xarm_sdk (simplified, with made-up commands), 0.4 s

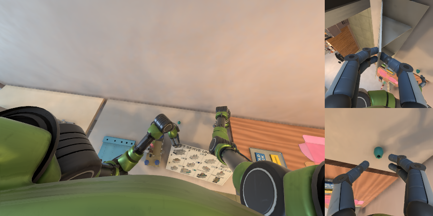R 519 -445 52, 11 -23 -97, 90 43 0, 43, tips 0 -31 145, 12 30 147, -12 29 146. L 267 -66 255, -48 -46 -75, 86 -8 -50, 0, tips 0 7 144, 12 -8 146, -12 -8 146. Base. Camera 100 10 975, 50 8 -86, 16 -99 0
right.set_servo_cartesian([518.8, -445.4, 51.7, 179.9, 14.8, 115.3])
right.set_gripper_position(293)
right.move_thumb(0.0, -31.1, 145.3)
right.move_index(11.5, 29.6, 146.8)
right.move_middle(-11.5, 29.3, 146.3)
left.set_servo_cartesian([267.4, -66.0, 255.2, -146.4, 25.7, 100.9])
left.set_gripper_position(0)
left.move_thumb(0.0, 7.3, 144.4)
left.move_index(11.5, -8.0, 146.1)
left.move_middle(-11.5, -8.0, 146.3)
base.move(0.0, 0.0, 0.0)

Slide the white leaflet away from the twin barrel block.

right.set_servo_cartesian([518.8, -445.5, 51.6, 179.9, 14.8, 115.3])
right.set_gripper_position(292)
right.move_thumb(0.0, -30.9, 145.3)
right.move_index(11.5, 29.7, 146.7)
right.move_middle(-11.5, 29.4, 146.2)
left.set_servo_cartesian([284.3, -74.7, 256.8, -146.3, 25.6, 98.4])
left.move_thumb(0.0, -2.9, 139.4)
left.move_index(11.5, 0.9, 142.6)
left.move_middle(-11.5, 1.0, 142.7)
base.move(0.0, 0.1, 0.0)
